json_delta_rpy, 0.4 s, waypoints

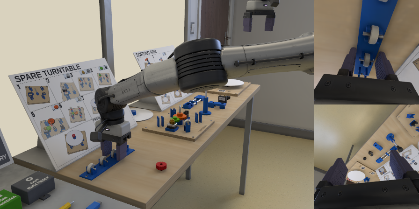R 532 101 1175, 0 0 -100, 0 100 0, 94. L 360 742 821, 0 0 -100, 76 65 0, 44. Base. Camera -443 905 1217, 90 -34 -29, -36 -93 -1

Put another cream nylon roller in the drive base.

{"left": {"position": {"x": 0.0, "y": 0.1, "z": 0.1}, "grip": 0.15}}
